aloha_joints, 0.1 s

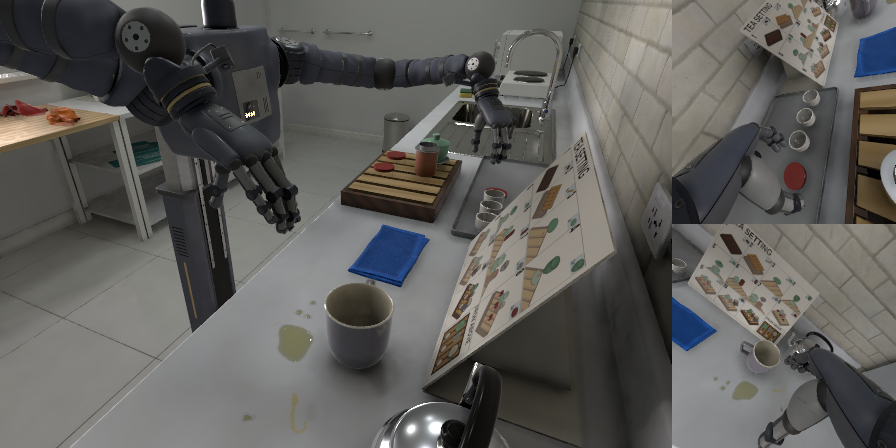R joints 34 123 -31 129 100 -45 26, 388 -412 1125, 0 0 -100, 100 0 0, 96, tips 15 -12 123, 21 106 124, 4 106 125, -13 107 122, -28 104 102. L joints 73 51 -63 79 92 -67 -25, 626 276 1018, -2 -1 -100, -68 74 1, 71, tips 15 -4 125, 24 -90 126, 6 -89 125, -10 -41 66, -22 -39 60. Torso joints 716. Base. Camera 681 -808 1364, -35 80 -48, 92 40 0
[1.268, 0.897, -1.100, 1.383, 1.613, -1.176, -0.430, 0.74, 0.015, -0.004, 0.125, 0.024, -0.090, 0.126, 0.006, -0.089, 0.125, -0.010, -0.041, 0.066, -0.022, -0.039, 0.060, 0.597, 2.152, -0.538, 2.256, 1.752, -0.780, 0.459, 1.00, 0.015, -0.012, 0.123, 0.021, 0.106, 0.124, 0.004, 0.106, 0.125, -0.013, 0.107, 0.122, -0.028, 0.104, 0.102, 0.716, 0.000, 0.000, 0.000]

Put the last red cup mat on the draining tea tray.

[1.217, 0.804, -1.105, 1.209, 1.581, -1.100, -0.530, 0.74, 0.015, -0.003, 0.125, 0.024, -0.090, 0.126, 0.006, -0.090, 0.126, -0.010, -0.041, 0.065, -0.021, -0.039, 0.060, 0.599, 2.153, -0.538, 2.257, 1.754, -0.781, 0.458, 1.00, 0.015, -0.012, 0.123, 0.021, 0.106, 0.124, 0.004, 0.106, 0.125, -0.013, 0.107, 0.122, -0.028, 0.104, 0.102, 0.716, 0.000, 0.000, 0.000]
